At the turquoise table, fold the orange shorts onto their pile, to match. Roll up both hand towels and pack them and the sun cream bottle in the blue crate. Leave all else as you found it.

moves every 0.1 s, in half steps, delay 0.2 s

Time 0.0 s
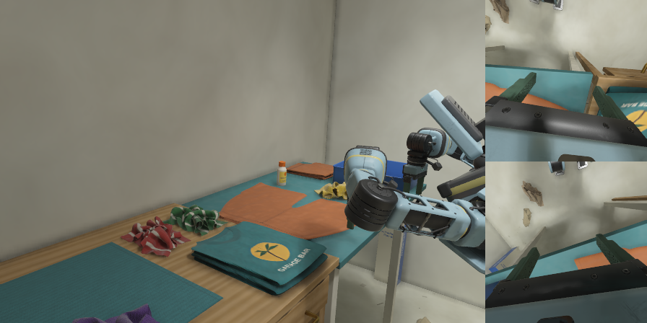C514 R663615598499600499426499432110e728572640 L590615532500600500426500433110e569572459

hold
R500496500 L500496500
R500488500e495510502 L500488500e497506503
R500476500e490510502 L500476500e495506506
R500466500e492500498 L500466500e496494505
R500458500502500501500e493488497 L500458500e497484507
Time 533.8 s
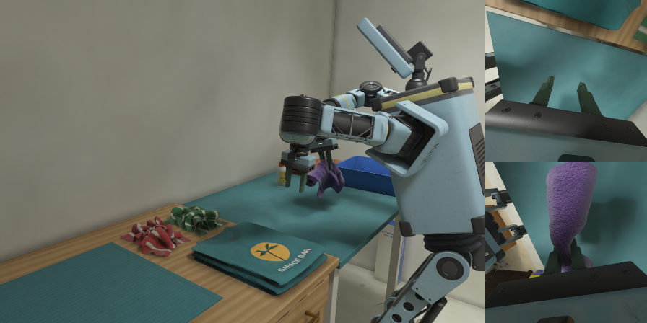C514 R589599637521596482426528561017e642520681 L542599569495599511423490563046e530524490

hold
hold
hold
hold
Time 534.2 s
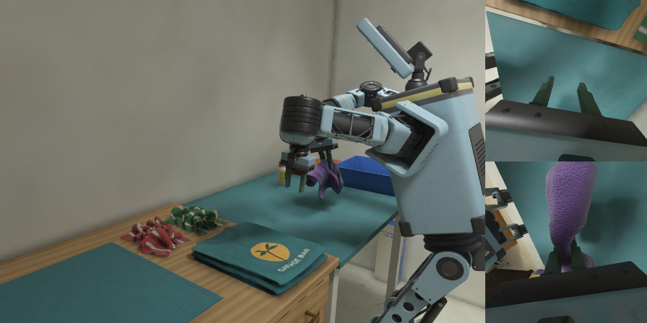C514 R589599637522596481426529561017e642520681 L542599569495599511423490563046e530524490

hold
hold
hold
R500500500499500497500
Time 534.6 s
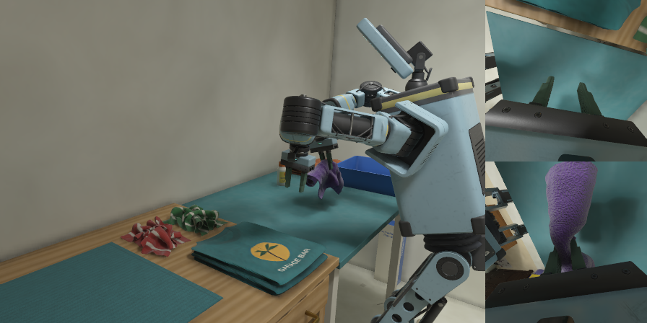C514 R589599637522596481426529561017e642520681 L542599569495599511423490563046e530524490

hold
hold
hold
hold
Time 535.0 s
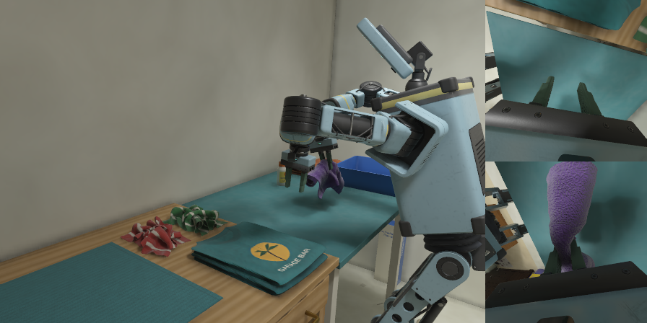C514 R589599637523596481426529561017e642520681 L542599569495599511423490563046e530524490

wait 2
R524484524500500500500
R546468548502500501500
R558462562e575470532
R558466562500500500500
R557468559500500500500
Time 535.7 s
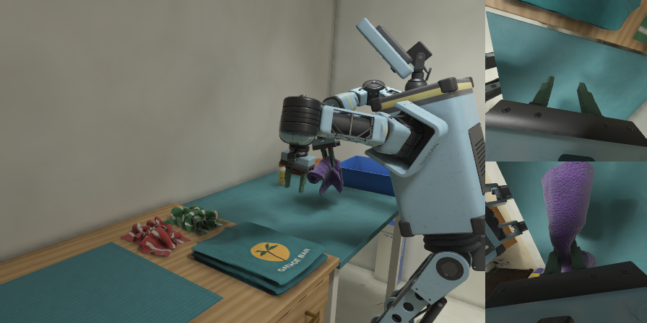C514 R595595644522596482426528561017e652516686 L542599569495599511423490563046e530524490

R557472559502500501500
R558474562
R559478564502500501500
R559486562e578502516
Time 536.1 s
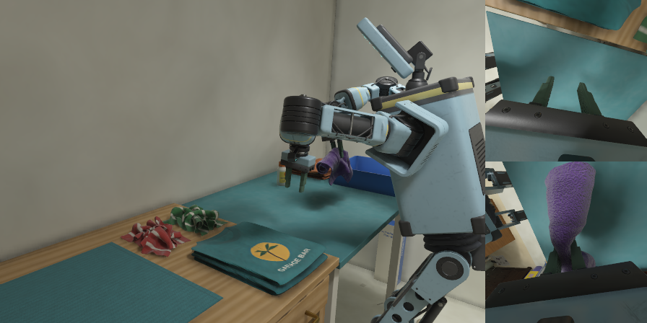C514 R606589655520596483426527561017e665514690 L542599569495599511423490563046e530524490

R559492562502500501500e575504508
R559496564e577512509
R561498568501500503500e582514504
R565502569
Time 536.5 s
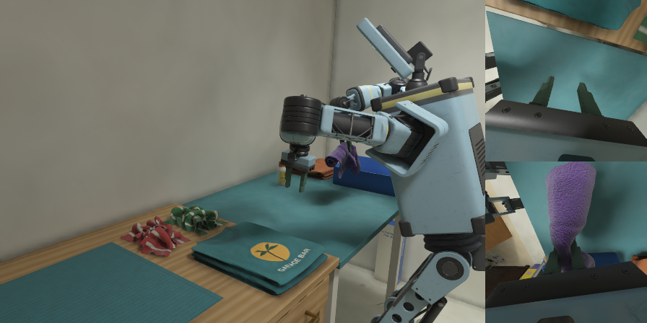C514 R620585671519597484425524562017e686516694 L542599569495599511423490563046e530524490

R565500569502500501500
R564498571
R566500572502500501500
R565502569e564522490
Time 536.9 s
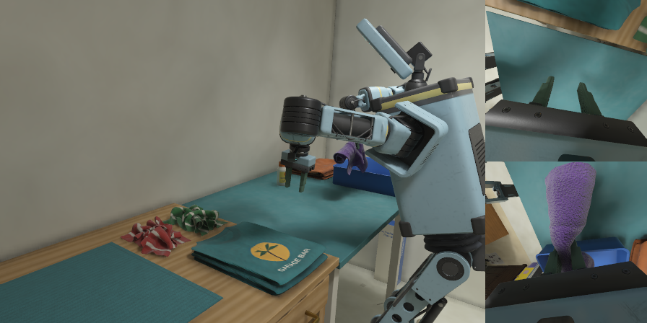C514 R632585684517597485425523562017e699519694 L542599569495599511423489563046e530524489

R564502567502500501500e559520487
R560500565504500502500e552520487
R558502562
R553500557504500502500
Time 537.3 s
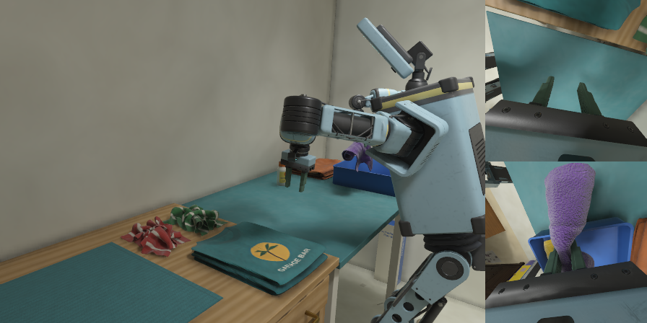C514 R646585699516598486425521562017e713524692 L542599569495599511423489563046e531524490

R552506555503500503500
R550510554
R547514550501500503500
R544518549504500502500
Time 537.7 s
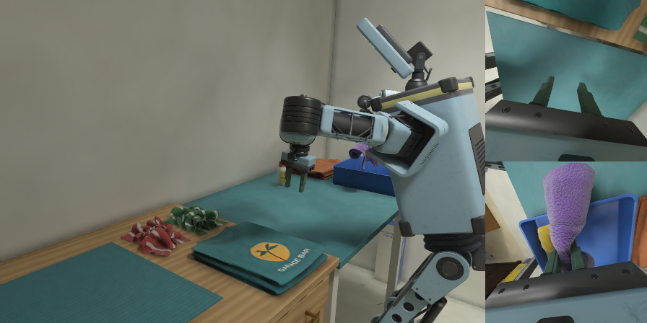C514 R658586712514598488424519563017e722530690 L542599569495599511423490563046e530524490

R543522546504500502500
R541524545503500503500
R539524540503500503500
R524514524
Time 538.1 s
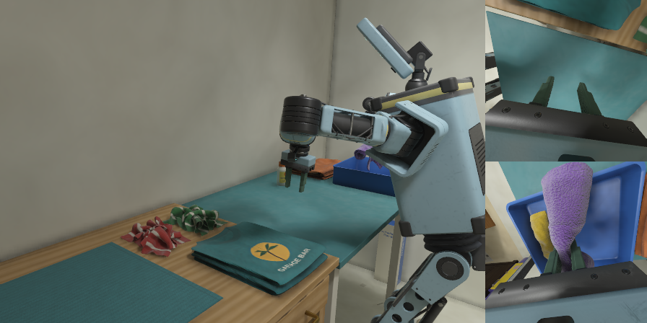C514 R668590723513599489424517563017e726534688 L542599569495599511423490563046e530524490

R507504508
hold
R498500499502500501500
hold
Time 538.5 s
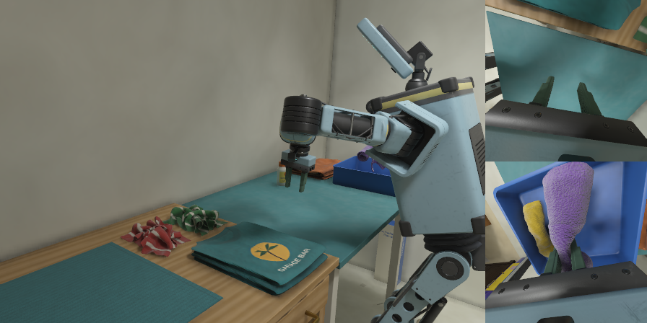C514 R673593728512599490424516563017e728535687 L542599569495599511423490563046e530524490

hold
hold
hold
hold
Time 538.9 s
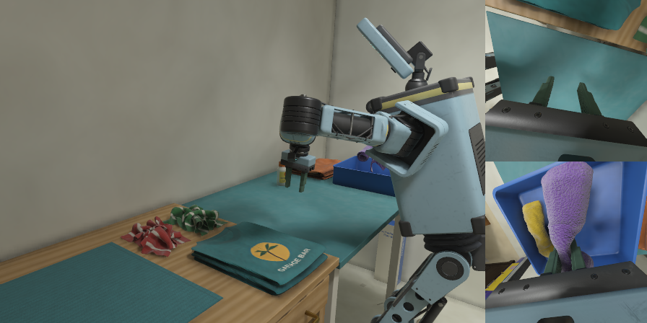C514 R673593728512599490424515563017e729536687 L542599569495599511423490563046e530524490

hold
hold
hold
hold
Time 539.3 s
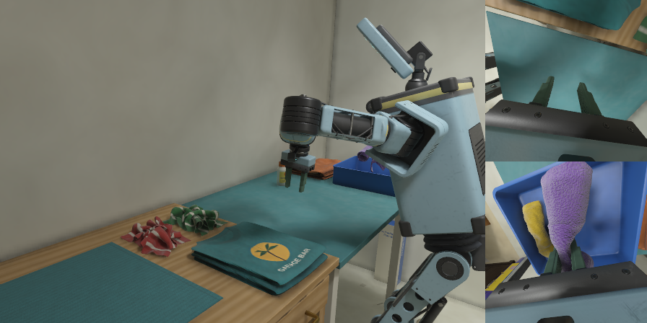C514 R673593728512599490424515563017e729536687 L542599569495599511423490563046e530524490

hold
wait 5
R502504501
R508526506
R517550512501500503500
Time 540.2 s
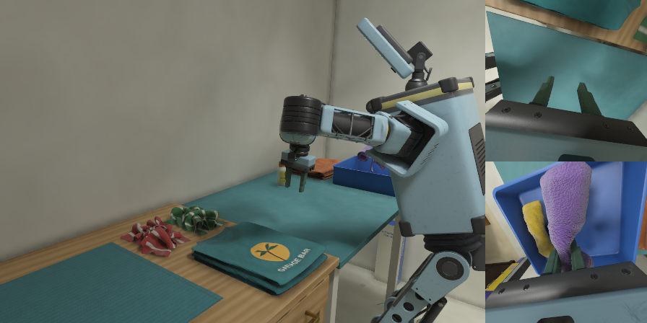C514 R673593728512599490424515563017e729536687 L542599569495599511423490563046e530524490

R517562510
R515564505
R511564501501500498500
R508564497
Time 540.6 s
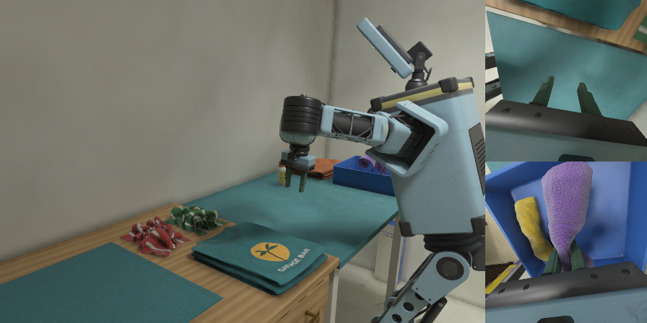C514 R676604730511599490424515563017e729537687 L542599569495599511423490563046e530524490

R508560493500500500500
R510554492498500499500
R514544489
R515536487497500497500
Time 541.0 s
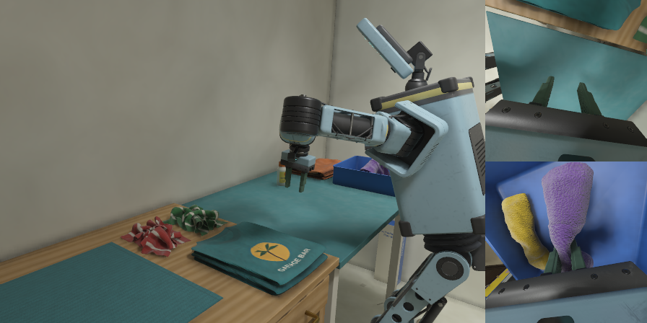C514 R678617729512599490424516563017e728539687 L542599569495599511423490563046e530524490

R518530484497500497500
R519524482497500497500
R522522481497500497500e513512491
R522522481497500497500e513512491
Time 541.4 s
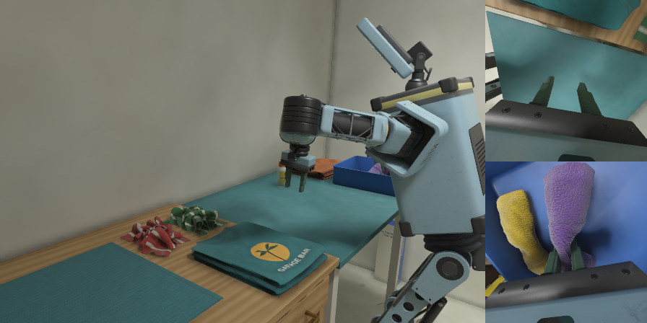C514 R682625726515598488424519563017e729541687 L542599569495599511423490563046e530524490

R524522482497500497500
R521520483497500497500
R519520482495500496500
R519518482495500496500
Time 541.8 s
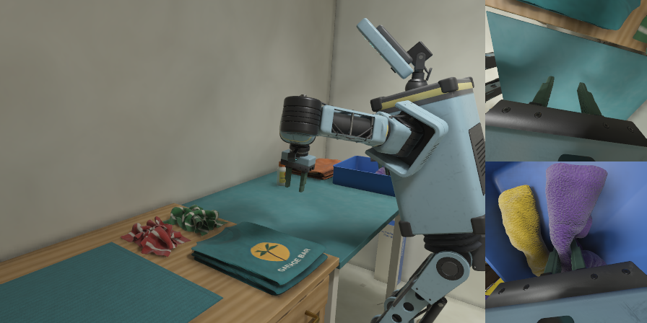C514 R686629722517598486425522562017e731542686 L542599569495599511423489563046e530524490

R521518483496500494500
R520516485496500494500
R513508491
hold
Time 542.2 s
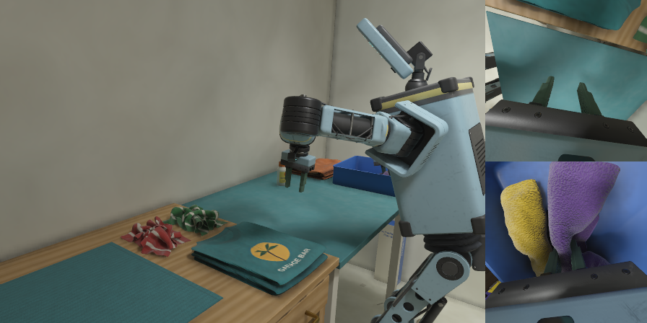C514 R691634718521596483426526561017e732543685 L542599569495599511423490563046e530524490

R500500500498500499500
hold
hold
R493498506496500494500
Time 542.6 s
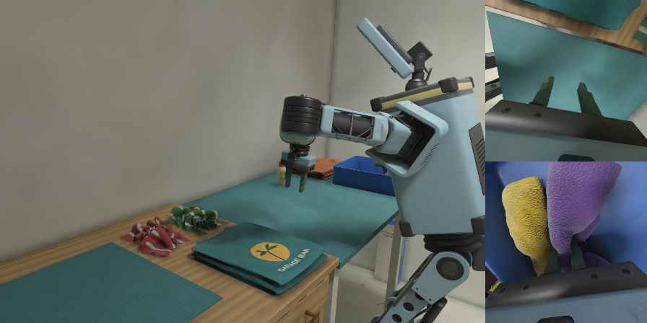C514 R691634718521596483426527561017e733543685 L542599569495599511423490563046e530524490

R485496513492500490500
R479496517490500489500
R476496518492500490500
R477498516492500490500
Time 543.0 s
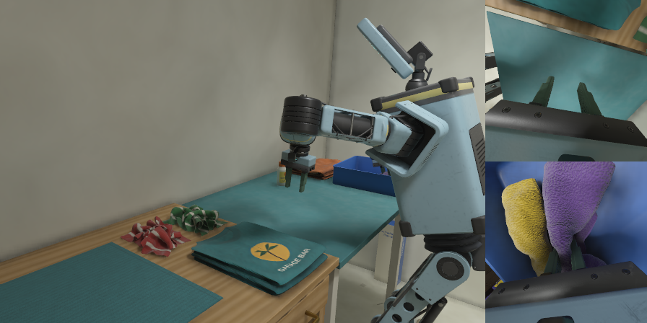C514 R689634720525595479427533560017e729543687 L542599569495599511423490563046e530524490

R479502517491500487500
R480506519489500486500
R481508518489500486500
R487506509
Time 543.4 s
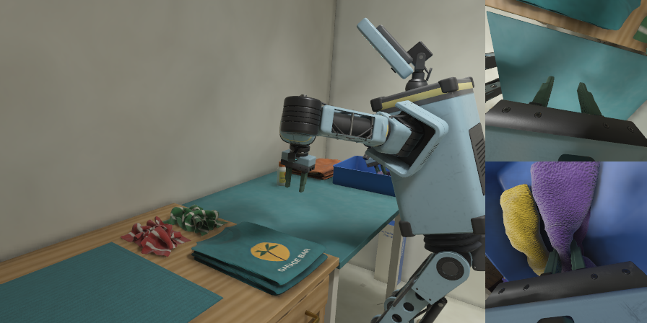C514 R685634723533591473430542558016e717544692 L542599569495599511423489563046e530524490

hold
R502500501
hold
R500500500500500500510
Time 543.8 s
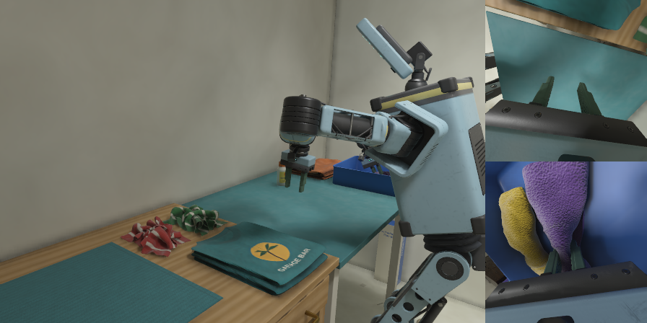C514 R683635725537588470432548556016e708545695 L542599569495599511423489563046e530524490

R498500499500500500507
R499498502499500502524
R499494502501500503500
R497488503503500503530
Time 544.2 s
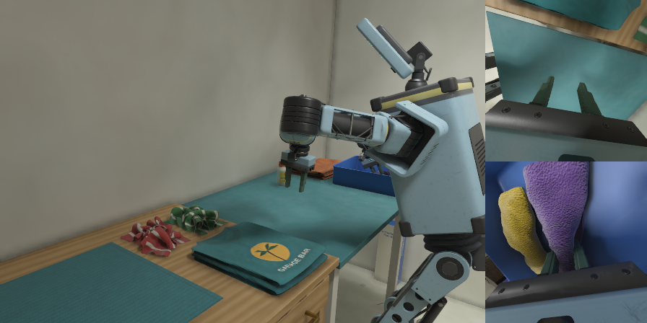C514 R682635725536588470432547556030e709545695 L542599569495599511423490563046e530524490

R493478506506500507500
R490468508508500510503
R487460509510500511500
R486454511510500511500
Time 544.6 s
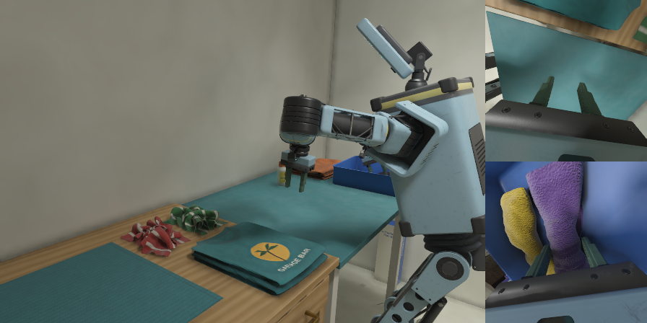C514 R681631726533590473430543558061e711544694 L542599569495599511423490563046e530524490

R486450511508500510500
R489448510508500510500
R490448508510500511500
R491448505510500511500
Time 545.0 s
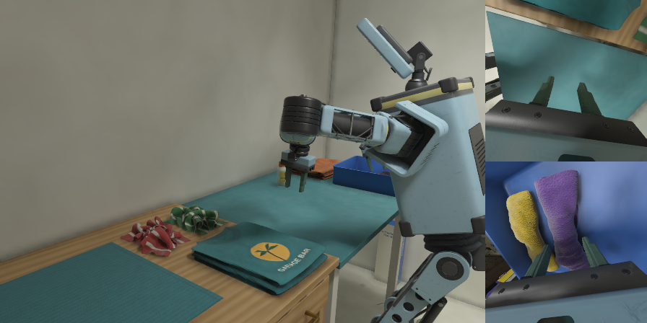C514 R678621729525595479427532560061e718541692 L542599569495599511423490563046e530524490

R491446496509500513500
R486448487509500513503
R480448476511500514500
R476446467511500514500
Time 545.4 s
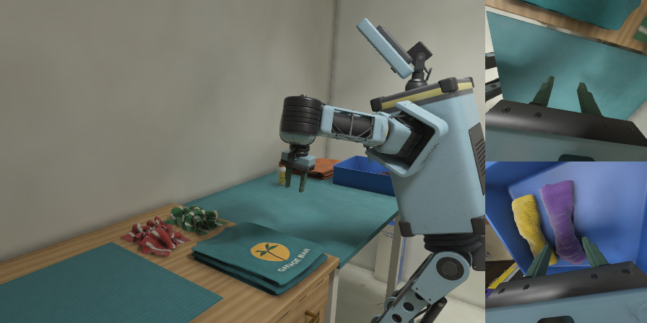C514 R676610729516598487425520562061e726539689 L542599569495599511423490563046e530524490

R472446456511500514500
R471450452510500511500
R484470468506500507500
R493490490
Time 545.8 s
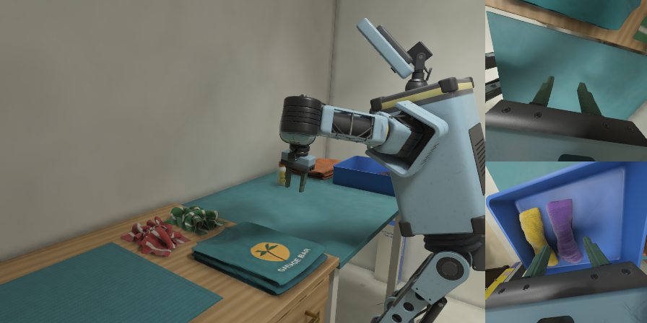C514 R671598721506600496423507563064e734540684 L542599569495599511423490563046e530524490

hold
hold
hold
hold
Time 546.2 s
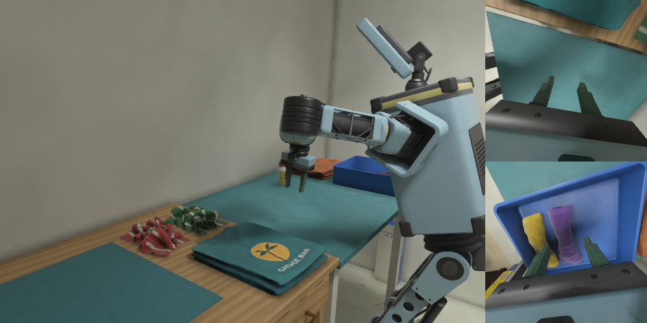C514 R669595718503600497423504564064e736540683 L542599569495599511423490563046e530524490

hold
R518516517500500500509
R537534535502500501518
R547542541501500503500
R547540541501500503513
R545538540503500503500
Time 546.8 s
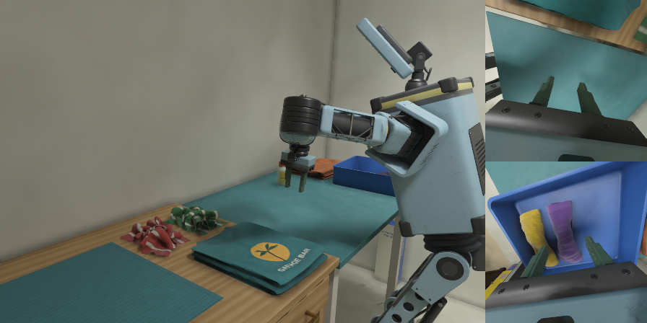C514 R674600723503600498423504564082e738541681 L542599569495599511423490563046e530524490

R545540540504500502509
R545540540
R545540540502500501509
R543538541503500503500
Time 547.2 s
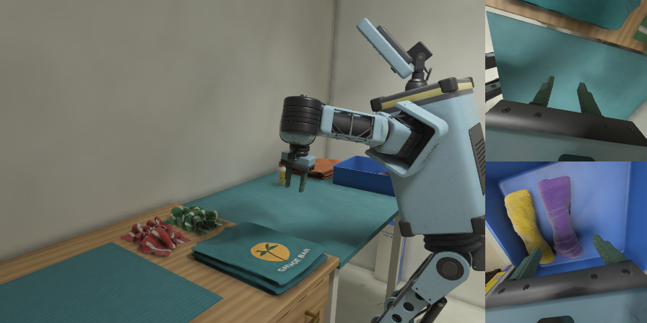C514 R684609732501600499423502564101e739542680 L542599569495599511423490563046e530524490

R542536539
R527522523
R509508509
hold
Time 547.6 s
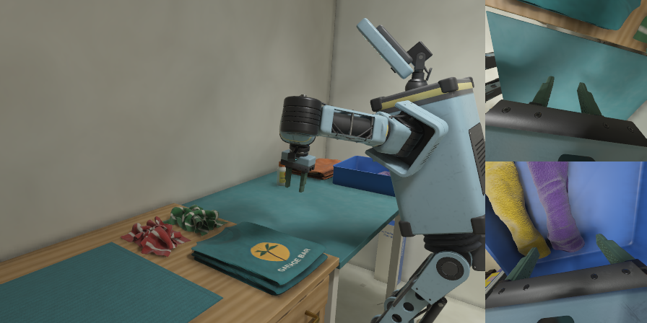C514 R693616740500600500423500563110e739542681 L542599569495599511423490563046e530524490

hold
hold
hold
hold
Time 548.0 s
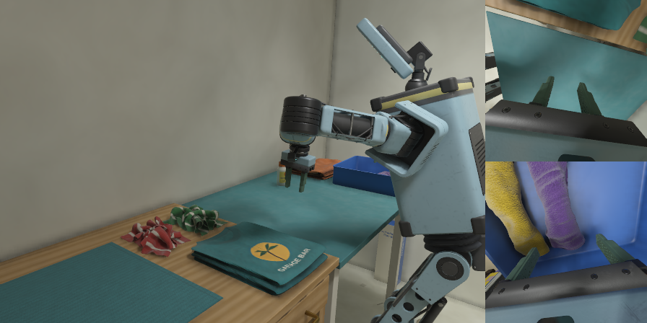C514 R693617741500600500423500563110e739542681 L542599569495599511423490563046e530524490

R499498497
hold
R500500500
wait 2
R509526509
